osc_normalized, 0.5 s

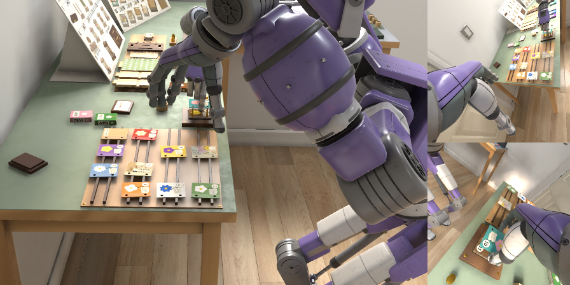R 401 -271 51, 0 2 -100, -5 100 2, 35, tips 15 12 124, 15 80 126, 6 44 71, -10 41 62. L 421 340 323, 0 -1 -100, -67 75 0, 96, tips 15 12 123, 21 -106 124, 4 -106 125, -13 -107 122. Base. Camera 417 1060 676, -4 -87 -49, -100 2 4

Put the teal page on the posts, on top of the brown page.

[0.001, -0.005, -0.024, 0.000, 0.000, 0.000, 0.59, 0.000, 0.000, 0.000, 0.000, 0.000, 0.000, 0.000, 0.000, 0.000, 0.000, 0.000, 0.000, 0.000, 0.000, 0.000, 0.000, 0.000, 0.000, -1.00, 0.000, 0.000, 0.000, 0.000, 0.000, 0.000, 0.000, 0.000, 0.000, 0.000, 0.000, 0.000, 0.000, 0.000, 0.000]
